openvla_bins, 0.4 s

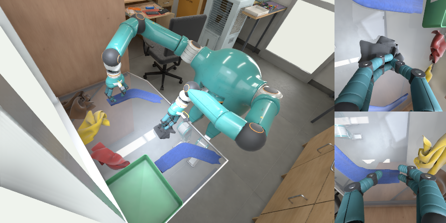R -260 -79 843, -12 61 78, -76 45 -47, 34, tips 0 -26 145, 12 25 147, -12 25 146. L -12 72 810, -50 72 48, -66 3 -75, 0, tips 0 7 145, 12 -2 146, -12 -3 147. Base. Camera 1574, 12 -61 -78

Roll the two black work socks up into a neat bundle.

128 128 128 128 128 128 69 128 128 128 128 128 128 128 128 128 131 130 133 124 122 132 0 128 135 132 128 120 132 128 121 131 128 128 128
